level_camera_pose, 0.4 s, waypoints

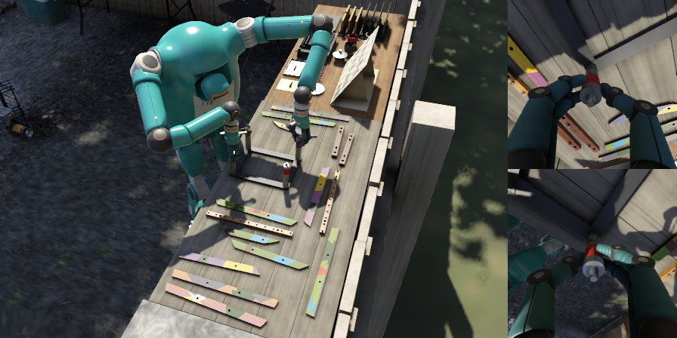R -122 1304 1459, -3 100 -1, 28 0 -96, 13, tips 0 -16 145, 12 13 146, -12 15 146. L 165 1301 1545, -2 100 -3, -63 1 78, 13, tips 0 16 144, 12 -15 146, -12 -12 145. Base. Camera 2134, -2 69 73, 100 2 0
R470826615497600499528500404013t500500500i500500500m500500500 L541825636498600497437501578013t500500500i500500500m500500500 B500500500

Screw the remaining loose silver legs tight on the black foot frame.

R469826614496600499528500404002t500501500i500499500m500499500 L541825636498600497439501579003t500501500i500501500m500501500 B500500499
